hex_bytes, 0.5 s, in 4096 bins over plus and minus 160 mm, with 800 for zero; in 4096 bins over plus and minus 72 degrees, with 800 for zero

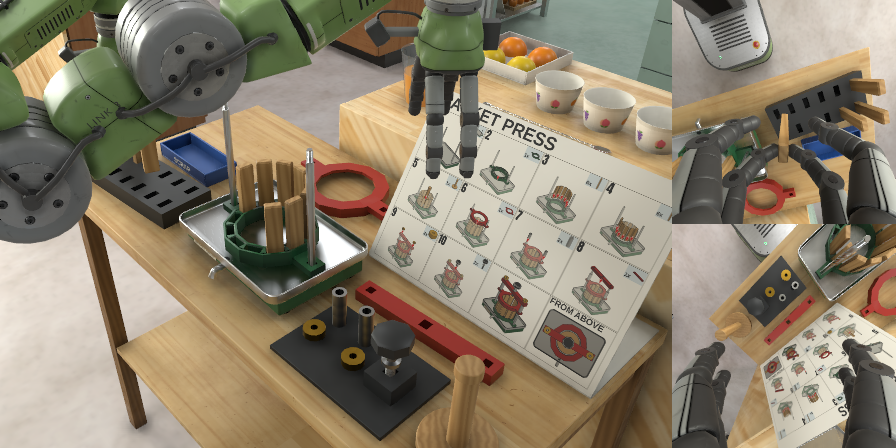R 123 384 721, 0 100 0, -4 0 100, 126, tips 18 -74 147, 18 74 147, -18 74 147, -18 -74 147. L -335 527 1038, -1 100 1, -40 -1 91, 53, tips 18 34 147, 18 -34 147, -18 -12 148, -18 11 148. Base. Camera 728, 0 58 81, 100 -1 0

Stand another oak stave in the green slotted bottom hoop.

80080080080080080000080080080080080080080080080080080080059E3077F980B7FCA15942800800800800800800800800800800800800800800800
